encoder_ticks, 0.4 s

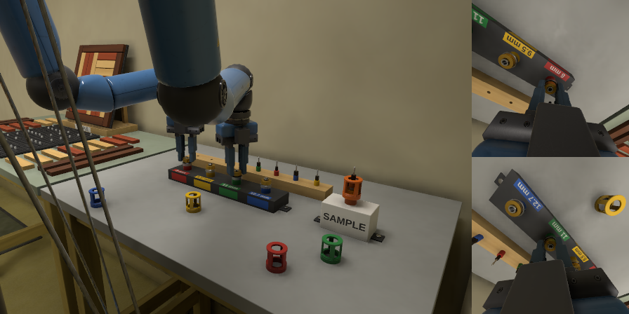R joints -26 12 83 0 -96 146, 469 -26 920, 0 0 -100, -87 50 0, 23. L joints -9 6 92 0 -98 -146, 469 154 919, 0 0 -100, -42 91 0, 23. Torso joints 830. Base. Camera -167 -515 1203, 76 58 -30, 61 -79 0
1752,2189,2997,2047,957,3709,23,1946,2116,3090,2048,938,386,23,830,0,0,2048

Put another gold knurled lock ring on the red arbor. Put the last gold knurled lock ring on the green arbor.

1751,2191,2989,2047,962,3959,33,1945,2115,3088,2048,942,137,39,829,0,0,2048
